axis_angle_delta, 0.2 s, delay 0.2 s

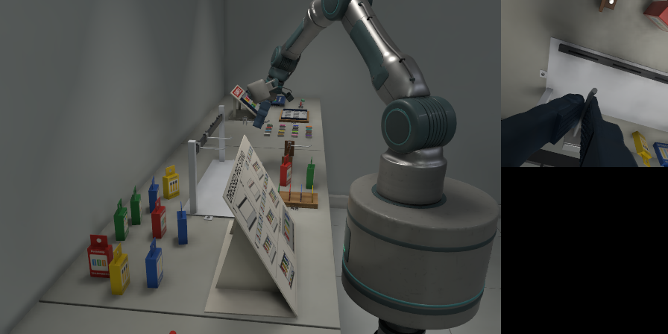R 535 -469 188, 35 4 -94, -15 99 -1, 3. Base. Camera 127 1090 611, 25 -90 -34, -96 -27 1

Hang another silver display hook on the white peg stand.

position: 5.5 6.7 3.7; rotation: 0.80 -0.32 0.51 0.3; gripper: 0.0
base: 0.0 0.0 0.0
